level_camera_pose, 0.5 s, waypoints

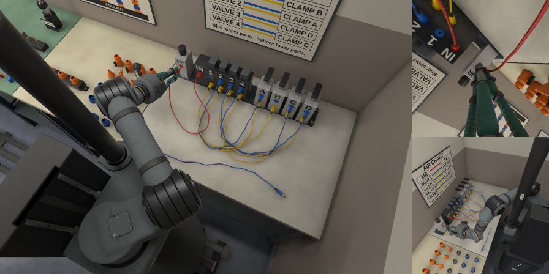R -170 880 695, 49 43 76, -23 90 -36, 15. Base. Camera 979, -4 91 41, 100 5 0
R457720424549543576477590464015 B500500500

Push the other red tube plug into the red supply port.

R458720425542542581481591463000
